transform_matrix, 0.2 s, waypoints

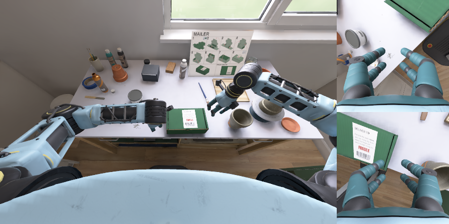R 414 -233 915, 1 11 -99, 36 -93 -10, 34, tips 18 -25 131, 19 25 131, -19 25 131, -19 -25 131. L 368 86 897, 35 21 -91, -78 -47 -41, 31, tips 18 24 131, 19 -23 131, -19 -23 131, -19 24 131. Base. Head 1 60. Camera 120 0 1395, 50 1 -86, 1 -100 0
right matrix: 0.931 0.364 0.009 0.414 0.361 -0.926 0.111 -0.233 0.049 -0.100 -0.994 0.915; gripper: 0.034; thumb: 0.018 -0.025 0.131; index: 0.019 0.025 0.131; middle: -0.019 0.025 0.131; ring: -0.019 -0.025 0.131
left matrix: 0.517 -0.781 0.350 0.368 -0.856 -0.474 0.207 0.086 0.005 -0.407 -0.913 0.897; gripper: 0.031; thumb: 0.018 0.024 0.131; index: 0.019 -0.023 0.131; middle: -0.019 -0.023 0.131; ring: -0.019 0.024 0.131
base: 0.000 0.000 0.000
head: 0.012 1.040

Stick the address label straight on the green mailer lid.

right matrix: 0.865 0.502 0.004 0.426 0.495 -0.854 0.161 -0.283 0.084 -0.137 -0.987 0.926; gripper: 0.033; thumb: 0.019 -0.025 0.131; index: 0.019 0.024 0.131; middle: -0.019 0.026 0.131; ring: -0.019 -0.025 0.132
left matrix: 0.518 -0.781 0.350 0.368 -0.856 -0.474 0.207 0.086 0.005 -0.407 -0.913 0.896; index: 0.019 -0.023 0.130
